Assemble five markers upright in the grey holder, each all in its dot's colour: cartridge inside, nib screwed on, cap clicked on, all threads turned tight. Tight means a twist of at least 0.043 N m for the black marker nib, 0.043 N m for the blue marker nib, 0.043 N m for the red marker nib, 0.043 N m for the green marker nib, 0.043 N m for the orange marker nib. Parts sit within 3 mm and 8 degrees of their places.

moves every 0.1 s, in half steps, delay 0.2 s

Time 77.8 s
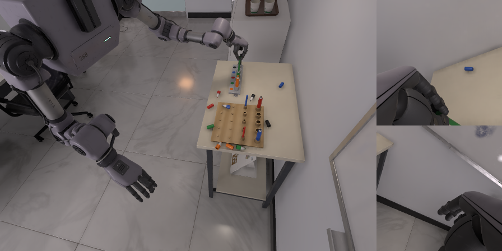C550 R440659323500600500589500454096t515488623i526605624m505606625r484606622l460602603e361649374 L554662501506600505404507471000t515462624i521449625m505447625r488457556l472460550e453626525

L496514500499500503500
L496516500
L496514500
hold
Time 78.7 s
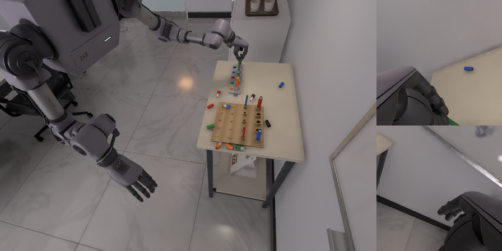C550 R441659323500600500589500454096t515488623i526605624m505606625r484606622l460602603e361649374 L555663500506600505405507471000t515462624i521449625m505447625r488457556l472460550e453627524

Lt500501500i500499500m500499500
L500500500500498500500t500501500i500499500
L500486500500498500500t500503500i500496500m500497500
L500472500t500507500i501490500m500492500r500501503l500501502
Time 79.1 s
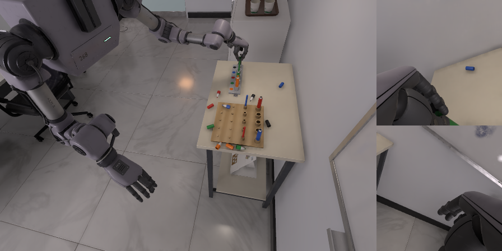C550 R440659323500600500589500454096t515488623i526605624m505606625r484606622l460602603e361649374 L555663500506600505405507468003t515464624i521448625m505445625r488457556l472460550e454628523

L503464503t500511500i502484500m500487500r500503506l501502505
L507468508499498503500t500512500i501485500m500487500r500503506l501502506
L519480516495494504500t500512500i501487500m500489500r500502506l500502506
L529492525494492507500t500512500i501489500m500490500r500500505l500501504
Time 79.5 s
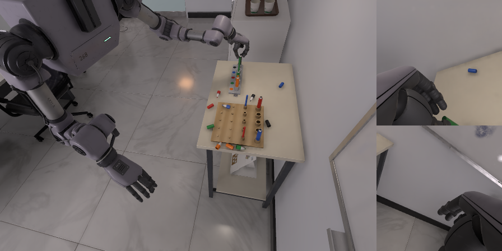C550 R441659323500600500589500454096t515488623i526605624m505606625r484606622l460602603e361649374 L555658501506600505406507468021t515472624i522436625m505435625r488459560l473461554e455626525

L531498529494494507500t500508500r500500504l500500503
L527500524495494504500t500503500
L517500515m500498500
hold
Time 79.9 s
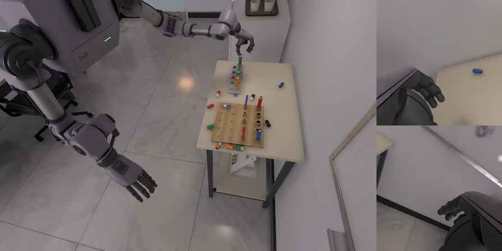C550 R441659323500600500589500454096t515488623i526605624m505606625r484606622l460602603e361649374 L560656506501600501407501463046t515484624i523423625m505424625r489460565l473462559e460622526

L500500500500500500500
hold
hold
hold
